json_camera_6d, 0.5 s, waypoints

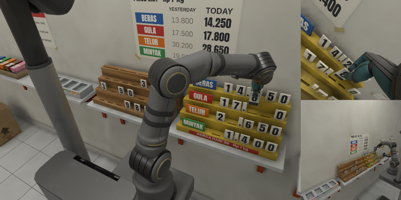R 411 -25 841, 13 77 62, 56 -57 60, 0, tips 13 29 105, 14 43 105, 6 37 60. Base. Camera 1585, -9 -81 -57
{"arm": {"position": [0.411, -0.025, 0.841], "rotation": [-0.819, -0.270, 0.506, 0.560, -0.571, 0.600], "gripper": 0.000, "thumb": [0.013, 0.029, 0.105], "index": [0.014, 0.043, 0.105], "middle": [0.006, 0.037, 0.060]}, "base": [0.000, 0.000, 0.000]}

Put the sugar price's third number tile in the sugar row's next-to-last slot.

{"arm": {"position": [0.418, -0.006, 0.862], "rotation": [-0.817, -0.269, 0.510, 0.561, -0.575, 0.596], "gripper": 0.001, "thumb": [0.013, 0.033, 0.104], "index": [0.014, 0.043, 0.105], "middle": [0.006, 0.037, 0.060]}, "base": [0.000, 0.000, 0.000]}
